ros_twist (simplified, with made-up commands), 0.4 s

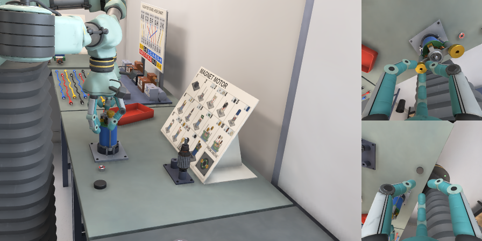R 378 -269 1000, 0 0 -100, -100 -2 0, 30, tips 0 -23 147, 20 11 147, -19 11 146. L 389 15 962, 0 1 -100, 15 -99 -1, 19, tips 0 16 145, 16 -10 146, -15 -7 146. Base. Camera 391 -1198 1378, 19 91 -36, 98 -18 8

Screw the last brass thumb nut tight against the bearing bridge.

right_twist: {linear: {x: 0.000, y: 0.000, z: 0.000}, angular: {x: 0.00, y: 0.00, z: 0.00}}
right_gripper: {position: 0.030}
right_thumb: {thumb_x: 0.000, thumb_y: 0.000, thumb_z: 0.000}
right_index: {index_x: 0.000, index_y: 0.000, index_z: 0.000}
right_middle: {middle_x: 0.000, middle_y: 0.000, middle_z: 0.000}
left_twist: {linear: {x: -0.002, y: 0.001, z: -0.001}, angular: {x: -0.01, y: 0.00, z: -0.39}}
left_gripper: {position: 0.004}
left_thumb: {thumb_x: 0.000, thumb_y: 0.000, thumb_z: 0.000}
left_index: {index_x: 0.002, index_y: 0.004, index_z: 0.001}
left_middle: {middle_x: 0.004, middle_y: -0.003, middle_z: -0.003}
cmd_vel: {linear: {x: 0.000, y: 0.000}, angular: {z: 0.000}}
